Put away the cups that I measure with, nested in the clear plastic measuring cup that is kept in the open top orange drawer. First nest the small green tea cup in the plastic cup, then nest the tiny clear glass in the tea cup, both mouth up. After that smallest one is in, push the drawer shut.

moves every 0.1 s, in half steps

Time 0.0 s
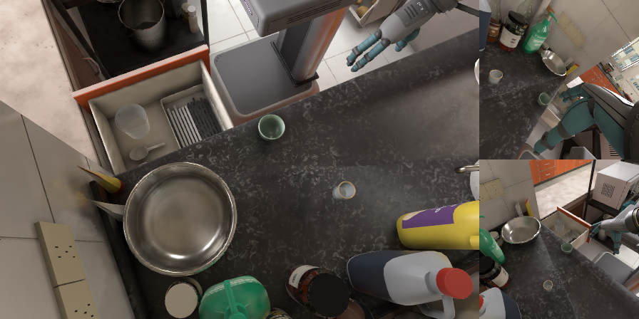C574 R570625336500600500409500458081t513490603i518589604m503590605e546561411

R498498502t500501500i500499500m500499500
Rt502513501i500498500m500486500
Rt503514501i500486503m500480500
Rt502512501i501480503m499484502
Ri502480502m500481497
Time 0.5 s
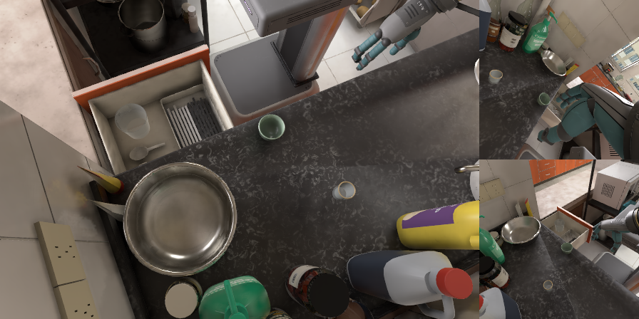C574 R570625336500600500409500458056t515504605i518573607m503571606e546561411

Ri501480500m500481496
Ri500480498m501482495
Ri499481496m501485495
Ri498481494m501486495
Ri498485493m500487494
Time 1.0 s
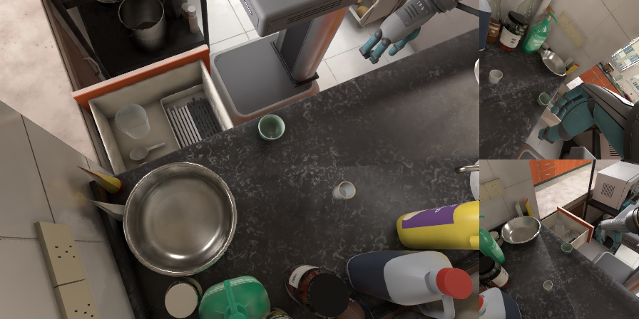C574 R570625336500600500409500458026t515505605i518543603m504544599e546561411

Ri499489494m500488495
Ri499493494
hold
Ri500498498m500499499
hold
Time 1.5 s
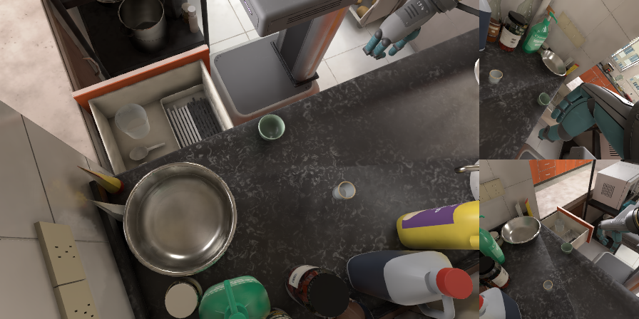C574 R570625336500600500409500458016t515505605i517533596m504535594e546561411

hold
hold
hold
R494498501
hold
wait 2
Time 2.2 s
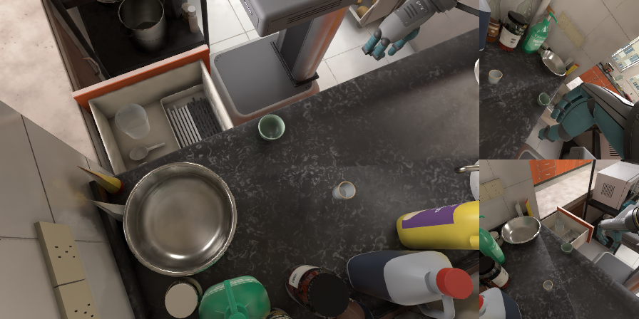C574 R570625336500600500409500458016t515505605i517533596m504535594e546561411

hold
R486508499500492498500t500499500
R472518494500482498500
R455532488502470498500
R441542485502462498500
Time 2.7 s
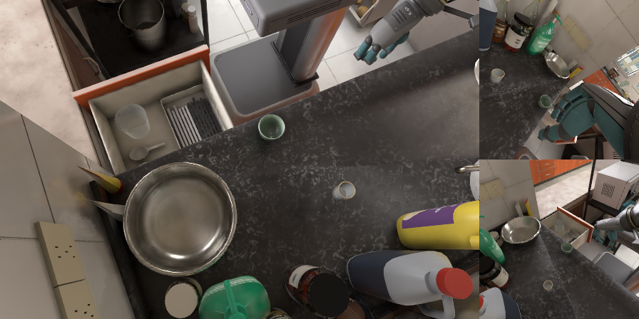C574 R566628335500600501414501449017t515505605i517533596m504535594e544560412

R431550482504454498500
R427554480504450496500
R425556480504448496500
R423558480502448496500
R423558480502448496500
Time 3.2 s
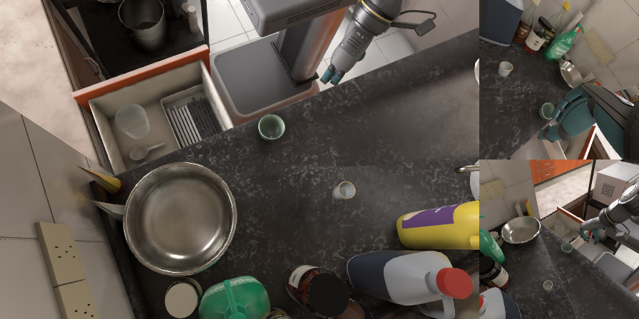C574 R552639331501600504435504424017t515505605i517533596m504535594e538558416

R423558482502448496500
R427556482502448496500
R429554482502448496500
R435550483504448496500
R441546485504450496500
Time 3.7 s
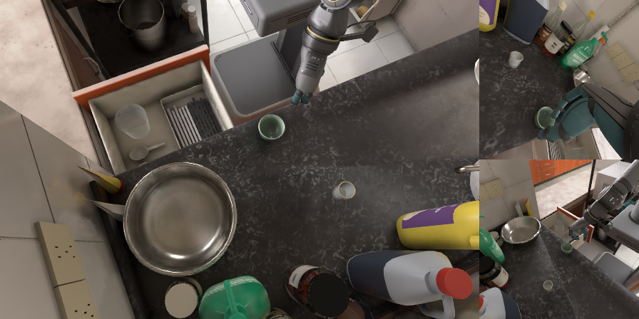C574 R539650327502600507465508406017t515505605i517533596m504535594e533558414

R447540486502454498500
R453536488500462498500
R457536488500474498500
R461536491
R470526494
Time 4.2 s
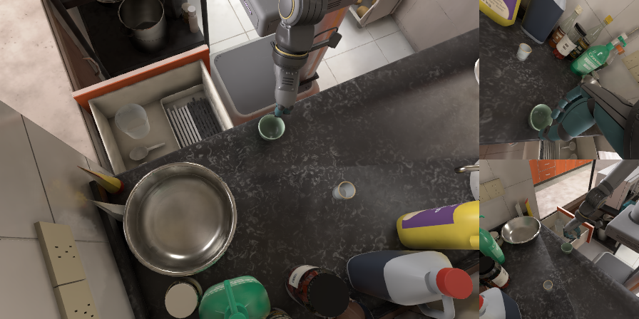C574 R531657324501600509485509402017t515505605i517533596m504535594e528560409

hold
hold
R496502502
hold
R498500502
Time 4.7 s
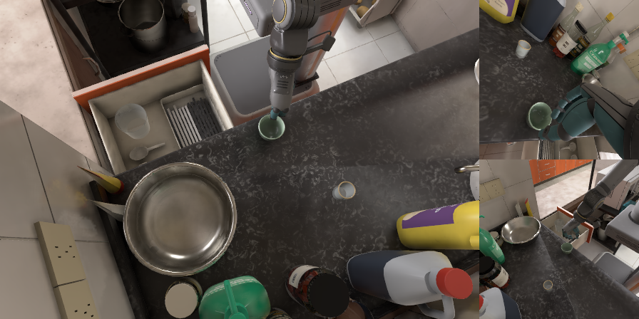C574 R529659324501600509486509401017t515505605i517533596m504535594e527560407

R498502502
R500516500
R500534500
R500556500
R500572500498498500500
R498578500
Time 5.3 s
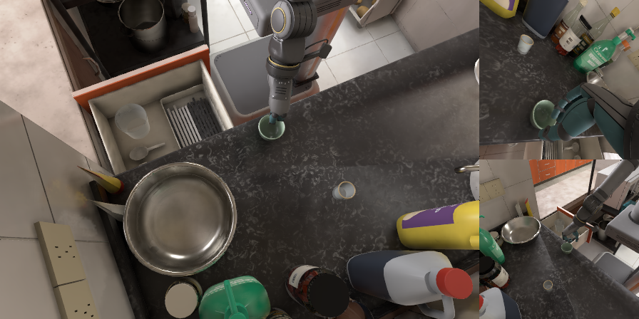C574 R530666324501600509486509401017t515505605i517533596m504535594e528563403

R498578500
R498566500
R498552500
R498532500
hold
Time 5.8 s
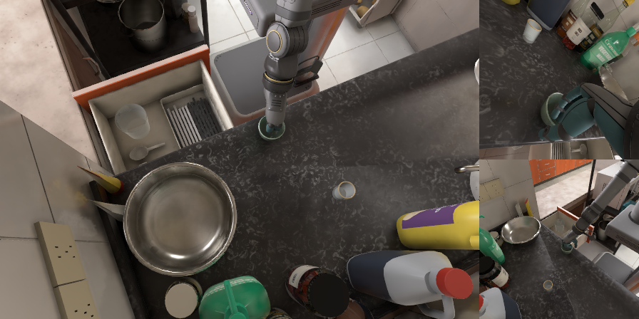C574 R530678323501600508486508401017t515505605i517533596m504535594e534568395

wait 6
R500500500
hold
hold
hold
hold
Rt502517500
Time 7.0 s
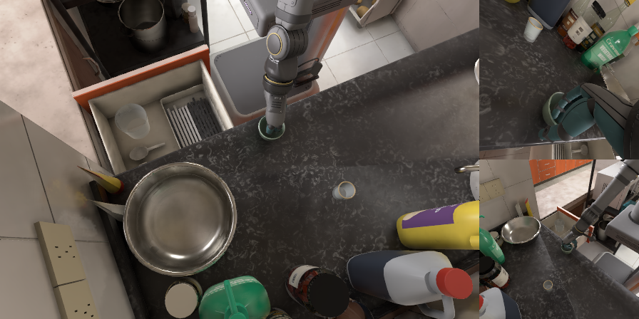C574 R530679323501600508486508401017t515505605i517533596m504535594e534569394

Rt501512501
R498498502t501512501
Rt501511500
Rt501512499
Rt501513499
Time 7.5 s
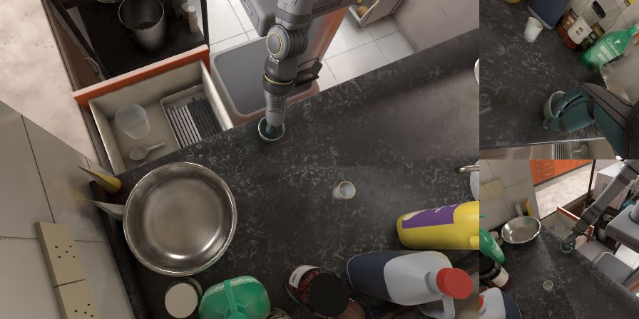C574 R530679323501600508486508401000t517522606i517534596m504535594e534569394

Rt499513498
Rt498514498i500498499
Rt497517496i500496498m500498500
Rt497520494i500494497m500497499
Rt498521493i500492495m500496498
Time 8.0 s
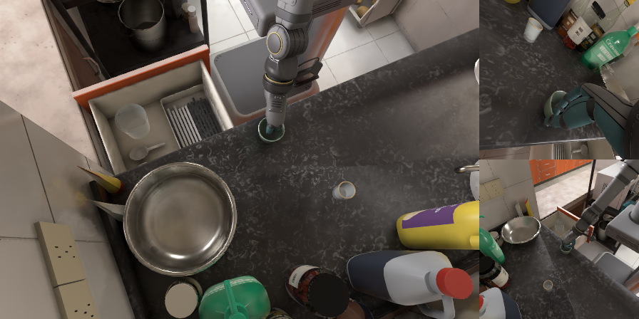C574 R530679323501600508486508401000t516526606i516536597m504536595e534569395

Rt498521493i500492494m501495496
hold
hold
R498488502t495513496m501497497
R498472502t495518494m501497498
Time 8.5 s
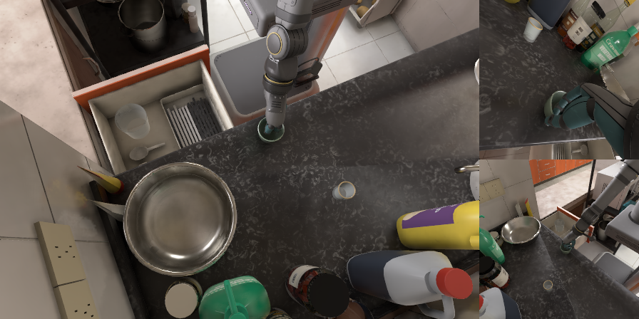C574 R530679323501600508486508401000t516525606i517536597m504536595e534569395

R498448502t495523492
R498428502t494523491
R498416500502500500500i500494496m501496497
R498412500
R498418500
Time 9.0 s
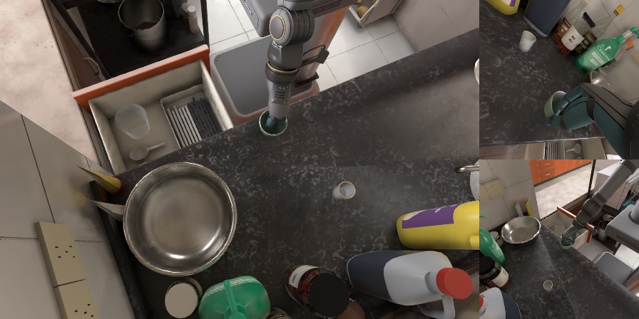C574 R530667323501600509486509401000t515527606i517537597m504536595e528563402

R498428502
R498452502500502500500
R498472502
hold
hold
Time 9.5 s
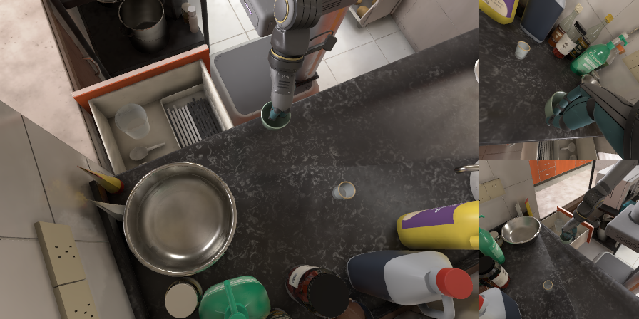C574 R530657323501600509486509401000t515527606i516537598m504536595e526560407

hold
hold
R473494506500506498500
R447488512502514498500
R408482518504526496500
R382478524506536497500
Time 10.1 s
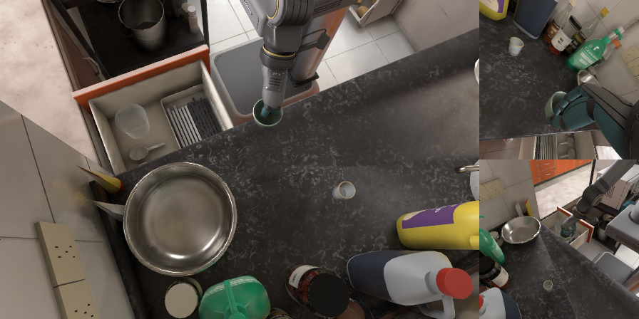C574 R524656324502599510480510403000t515527606i516537598m504536595e525560409

R361482527506540495500
R353488530506540495500
R349500532506540495500
R349514534506540497500
R351532532506540497500
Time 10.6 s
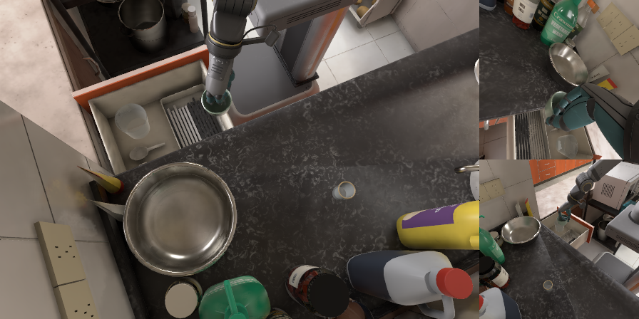C574 R497655330509599513455515412000t515527606i516537598m504536595e518560410

R355546532506538497500
R359560530506538497500
R363570531504540496500
R367578529504540496500
R369584529504540496500
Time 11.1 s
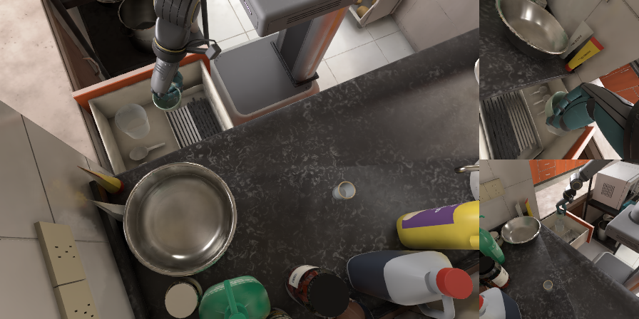C574 R470666335516598513435520427000t514527606i516537598m504536595e508566403

R371588527506538497500
R373590528506538497500
R381596526506538497500
R390600525506538497500
R408602522504530498500
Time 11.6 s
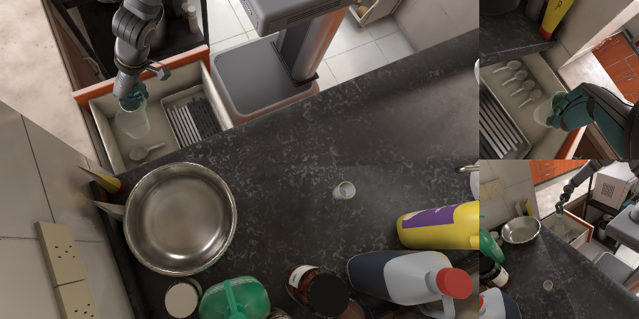C574 R446684340522597513419526447000t514527606i516537598m504536595e495581395

R426600518
R453588512500510500500
R471572508
R486548503
hold
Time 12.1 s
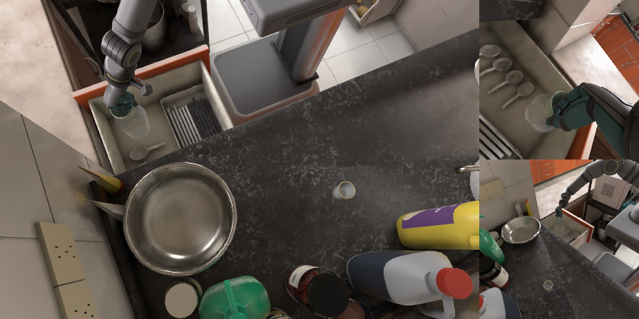C574 R436700342524596512415527455000t514527606i516537598m504536595e488595391

hold
hold
hold
hold
R502510502
R502522502
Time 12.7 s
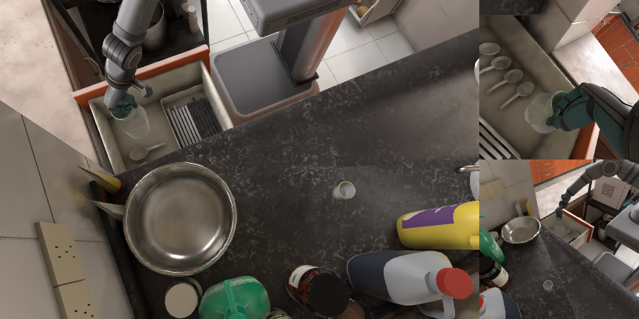C574 R436702342524596512415527455000t514527606i516537598m504536595e487596391

R502540500
R500554500
R502566502
R500570502
R500570502
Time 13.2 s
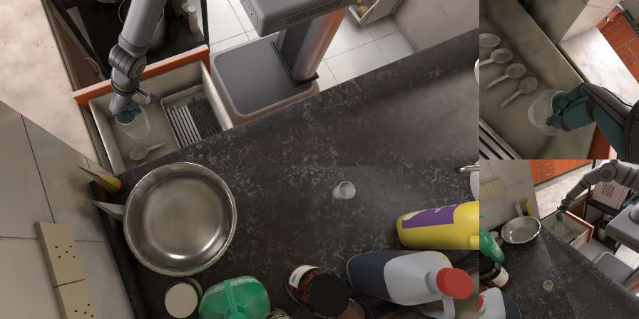C574 R436712342524596512415527455000t514527606i516537598m504536595e486604389

R500564500
R500556500
R500548500
R500538502
R500530502
